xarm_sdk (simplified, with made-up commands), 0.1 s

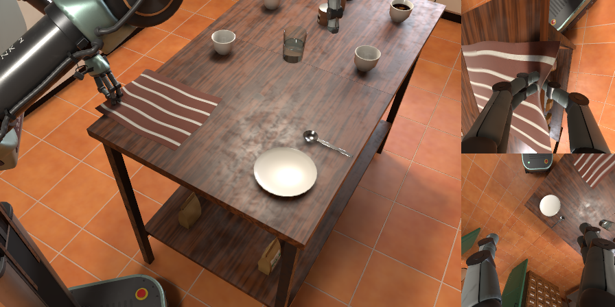R 623 -14 591, 0 0 -100, 0 100 0, 126, tips 0 -75 146, 12 74 147, -12 74 147. L 198 491 15, 27 -43 -86, -59 64 -50, 1, tips 0 11 146, 12 -6 147, -12 -8 147. Camera 357 -608 951, 13 64 -76, 98 -21 -1
right.set_servo_cartesian([622.6, -13.5, 591.3, -179.9, -0.2, 180.0])
right.set_gripper_position(850)
right.move_thumb(0.0, -74.9, 145.6)
right.move_index(11.5, 73.6, 146.7)
right.move_middle(-11.5, 73.6, 146.7)
left.set_servo_cartesian([198.3, 491.3, 15.4, -150.1, -4.7, -139.8])
left.set_gripper_position(5)
left.move_thumb(0.0, 11.0, 145.7)
left.move_index(11.5, -5.6, 146.9)
left.move_middle(-11.5, -8.0, 146.8)

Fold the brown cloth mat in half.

right.set_servo_cartesian([622.9, -13.5, 591.2, -179.8, -0.2, 180.0])
left.set_servo_cartesian([198.6, 490.5, 15.6, -152.7, -5.6, -140.1])
left.set_gripper_position(0)
left.move_thumb(0.0, 6.0, 145.7)
left.move_index(11.5, 0.4, 146.9)
left.move_middle(-11.5, -3.0, 146.8)
